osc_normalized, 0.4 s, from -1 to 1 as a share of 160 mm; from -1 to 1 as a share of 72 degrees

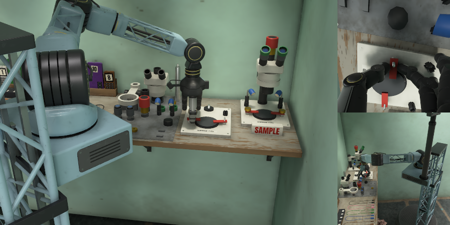R 726 200 41, 1 -1 -100, 70 71 0, 14, tips 0 -20 176, 30 96 176, 0 17 179, -30 97 176. Base. Camera -305 -753 717, 62 66 -43, 73 -69 -1

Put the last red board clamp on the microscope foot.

[0.000, 0.000, 0.000, 0.000, 0.000, 0.000, 0.76, 0.000, -0.026, 0.002, 0.000, 0.000, 0.000, 0.000, 0.021, 0.004, 0.000, 0.000, 0.000, 0.000, 0.000, 0.000]
